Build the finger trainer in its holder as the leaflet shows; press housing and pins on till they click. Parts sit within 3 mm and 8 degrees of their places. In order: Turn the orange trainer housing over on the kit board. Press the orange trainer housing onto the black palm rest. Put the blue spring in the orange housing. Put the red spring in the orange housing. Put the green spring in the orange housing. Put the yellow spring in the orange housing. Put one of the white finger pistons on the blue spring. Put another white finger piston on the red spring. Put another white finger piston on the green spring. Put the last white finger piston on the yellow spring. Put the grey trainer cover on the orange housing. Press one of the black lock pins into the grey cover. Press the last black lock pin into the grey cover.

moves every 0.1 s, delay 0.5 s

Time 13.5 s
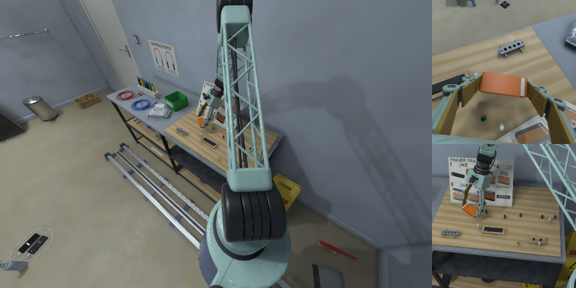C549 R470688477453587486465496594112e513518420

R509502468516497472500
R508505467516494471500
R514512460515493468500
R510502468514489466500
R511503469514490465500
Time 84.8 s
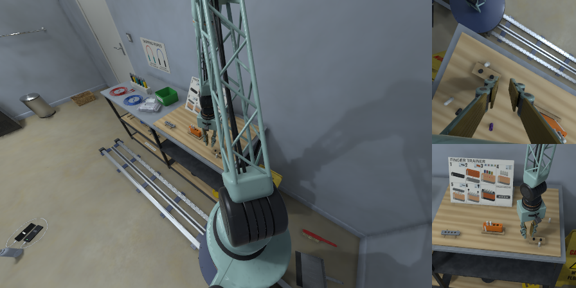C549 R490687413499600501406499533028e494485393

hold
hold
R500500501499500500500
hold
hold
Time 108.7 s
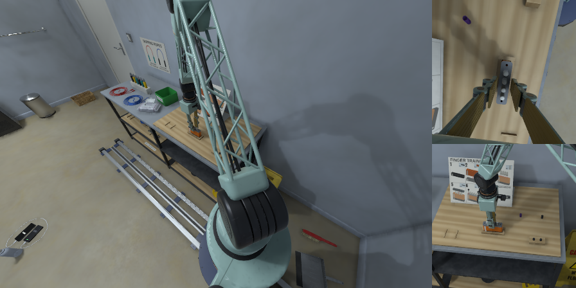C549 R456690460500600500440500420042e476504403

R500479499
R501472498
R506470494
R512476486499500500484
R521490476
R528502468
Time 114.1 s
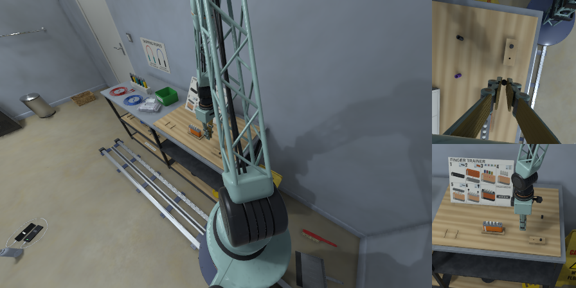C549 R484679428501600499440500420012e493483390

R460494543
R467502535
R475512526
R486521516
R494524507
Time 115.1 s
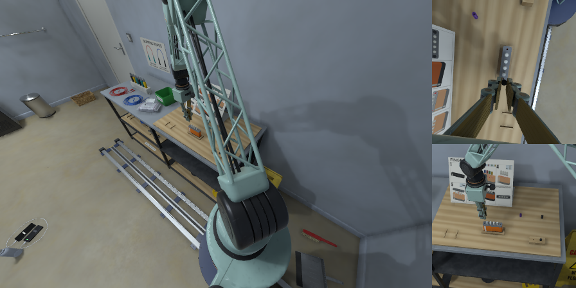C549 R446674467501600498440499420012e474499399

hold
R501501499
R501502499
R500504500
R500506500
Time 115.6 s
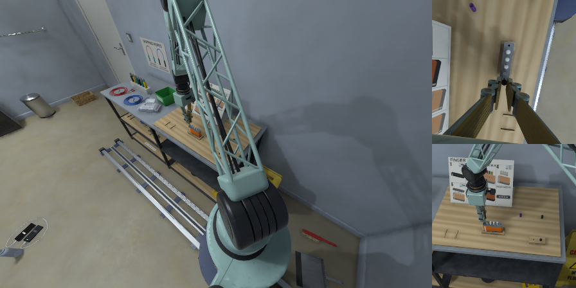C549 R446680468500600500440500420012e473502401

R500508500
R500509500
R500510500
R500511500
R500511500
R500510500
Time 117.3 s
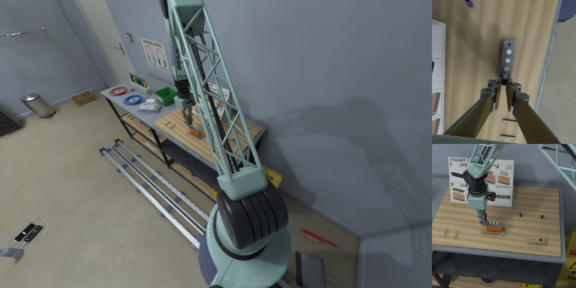C549 R446687468500600500440500420012e471507404

R501489499
R502481497
R505475494
R513477487
R522485479
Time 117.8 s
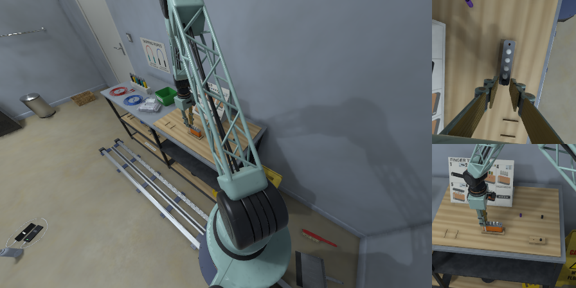C549 R446687468500600500440500420030e472507404

R532498468
R539507461
R543513456
R544515455
R544516454
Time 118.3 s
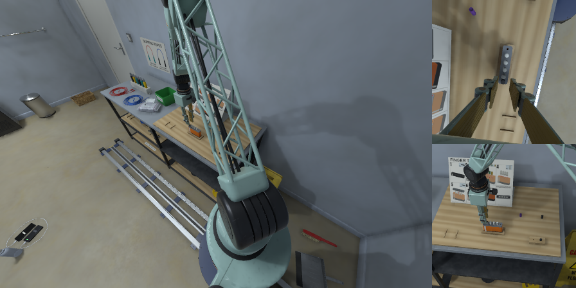C549 R448678465500600501440501420030e475499399

R544516454
R544515455
R545515455
R544515455
R543515455
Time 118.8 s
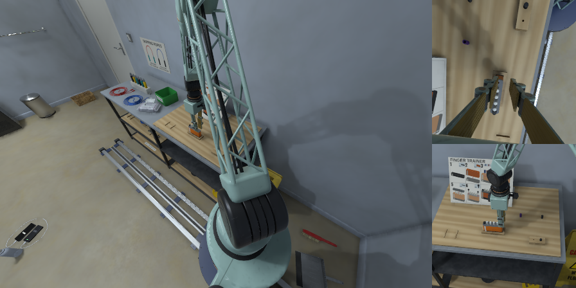C549 R468681446499600502440501420030e484491395

R538513460
R532512466
R522508476
R514505486
R507502495
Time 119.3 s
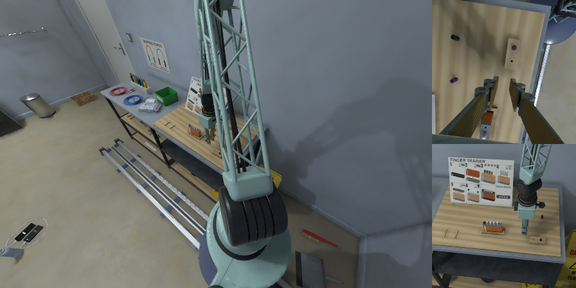C549 R491689422499600502440501420030e497489397

hold
hold
hold
R500503500
R500506500
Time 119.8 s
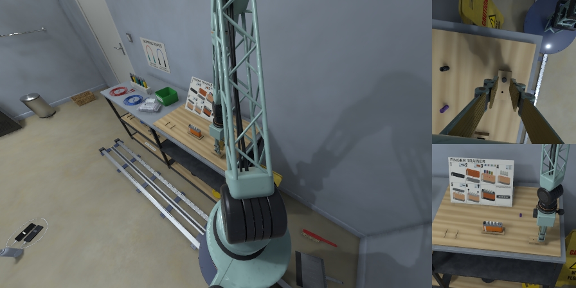C549 R505694407499600502440501420030e507492401

R500510500
R500512500
R500511500
R500508500
hold
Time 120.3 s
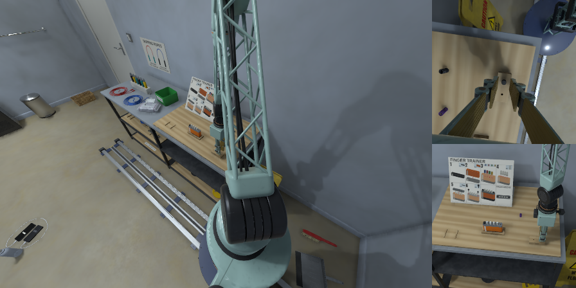C549 R506695407500600500440500420030e507492401

hold
hold
R500500500500500500470
hold
hold
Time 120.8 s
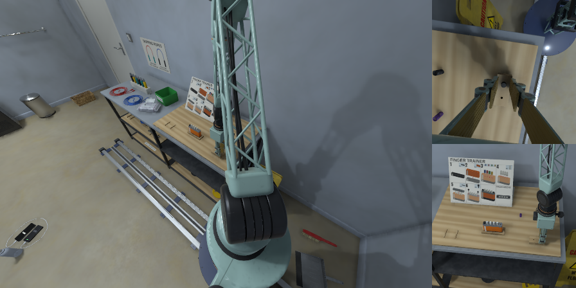C549 R506700406500600500440500420030e506497406

hold
hold
hold
hold
hold
R500495500
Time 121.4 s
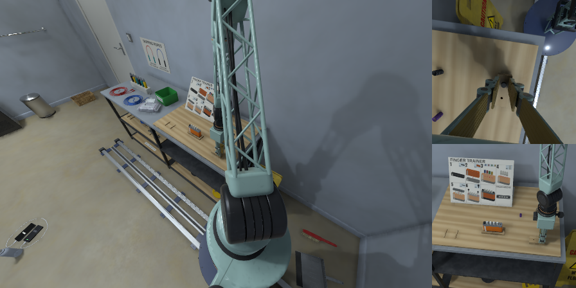C549 R506700407500600500440500420017e506497406

R500489500
R499479501
R498471502
R493466508
R486467515
R476475528
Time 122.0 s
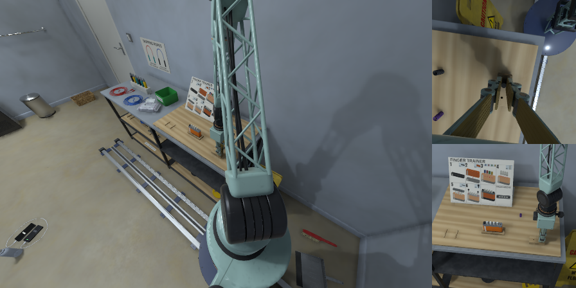C549 R506699406500600500440500420012e506497405

R468483537
R462489545
R458492548
R457493549
R458494548
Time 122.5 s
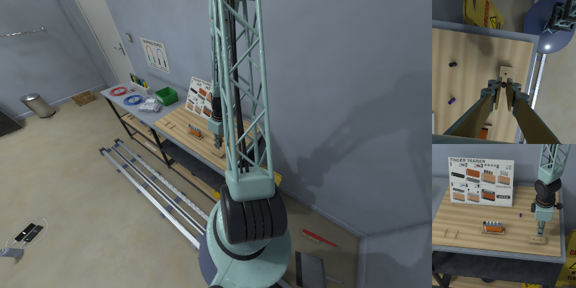C549 R502684411500600501440501420012e506484393

R459495546
R462498543
R470503535
R478507525
R488509514
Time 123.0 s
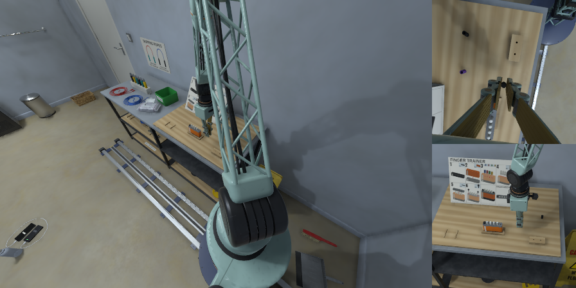C549 R483678434502600498440500420012e494484391

R495508505
R500506501
hold
R500500500
hold
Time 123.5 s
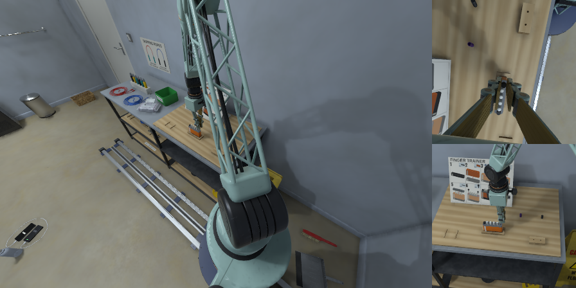C549 R467679451501600499440500420012e485491396

hold
R500501500
R500502500
R500504500
R500506500
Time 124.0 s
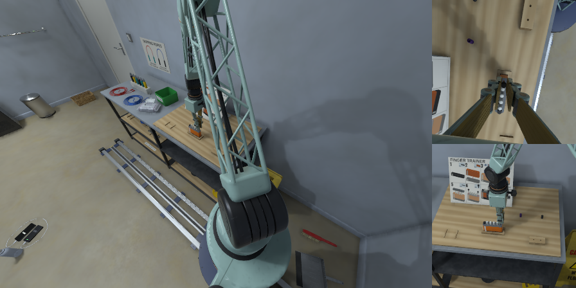C549 R467680452500600500440500420012e484493397

R500508500
R500509500
R500510500
R500510500
R500511500
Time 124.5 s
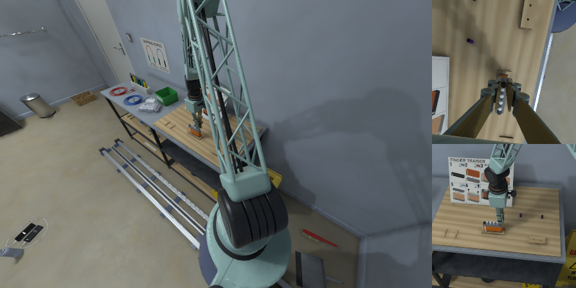C549 R466682452500600500440500420012e484493397

R500511500
R500509500
R500509500
hold
hold
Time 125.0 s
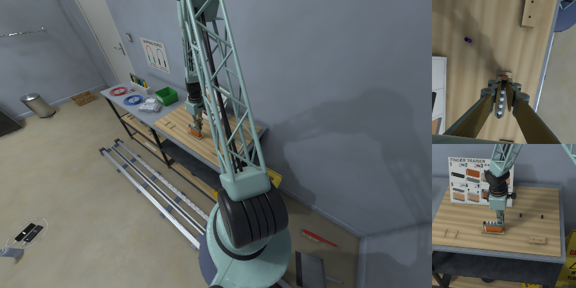C549 R466686452500600500440500420012e483496400

R500503500
R500501500500500500518
R500500500
hold
hold
R500499500500500500540
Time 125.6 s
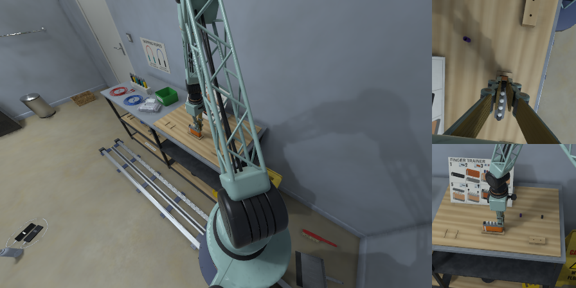C549 R466687452500600500440500420012e483498401

R500496500500500500540
R500491500500500500540
R500482500500500500540
R500473500499500500532
R500464500
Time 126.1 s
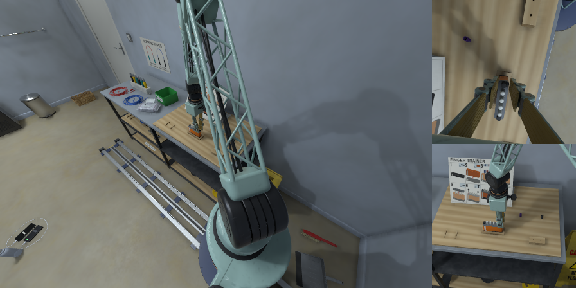C549 R467687452500600500440500420030e483498401

R500458500
R500456500
R500456500
R500462500
R500468500
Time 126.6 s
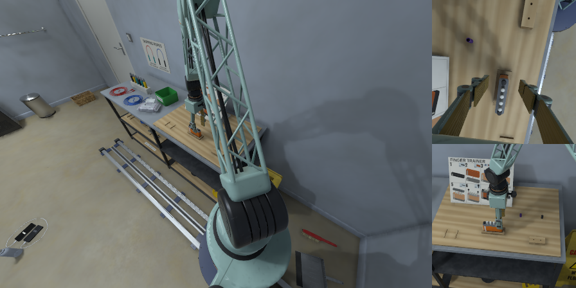C549 R467681452500600500440500420086e484493397

R500479501
R500487501
R500495500
hold
hold
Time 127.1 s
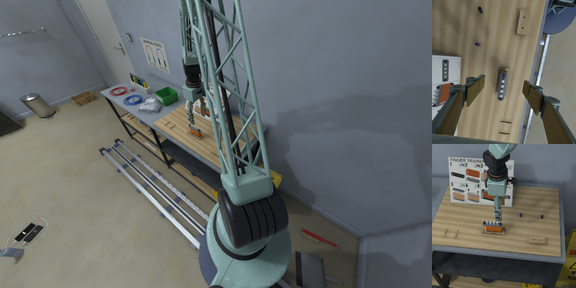C549 R467659452500600501440500420099e488480385

hold
hold
hold
hold
hold
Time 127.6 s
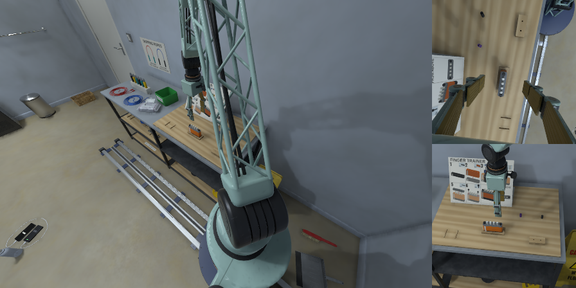C549 R467652452500600500440500420099e489476381

hold
hold
hold
hold
hold
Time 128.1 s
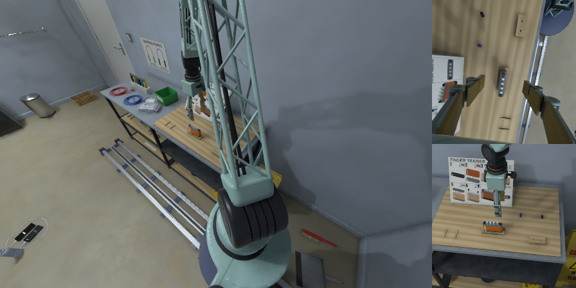C549 R467652452500600500440500420099e489477381

hold
hold
hold
hold
hold
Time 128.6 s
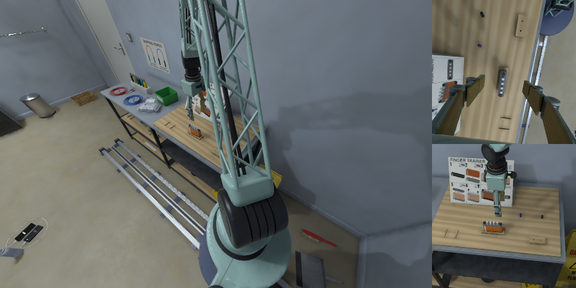C549 R467652452500600500440500420099e489477381

done
